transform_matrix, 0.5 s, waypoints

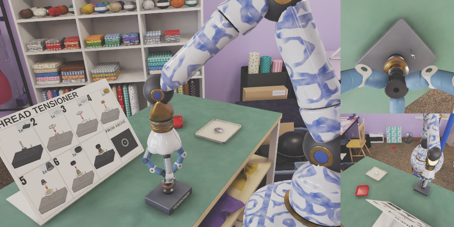R 439 65 82, -1 -1 -100, -100 -9 1, 21, tips 0 -20 132, 15 10 132, -15 9 132. Base. Camera 125 623 565, 42 -81 -42, -90 -43 -7
matrix: 0.092 -0.996 -0.012 0.439 -0.996 -0.092 -0.007 0.065 0.006 0.012 -1.000 0.082; gripper: 0.021; thumb: 0.000 -0.020 0.132; index: 0.015 0.010 0.132; middle: -0.015 0.009 0.132
base: 0.000 0.000 0.000

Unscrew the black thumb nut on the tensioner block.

matrix: -0.252 -0.968 -0.013 0.438 -0.968 0.252 -0.002 0.065 0.006 0.012 -1.000 0.082; gripper: 0.025; thumb: 0.000 -0.022 0.132; index: 0.017 0.011 0.132; middle: -0.016 0.010 0.132
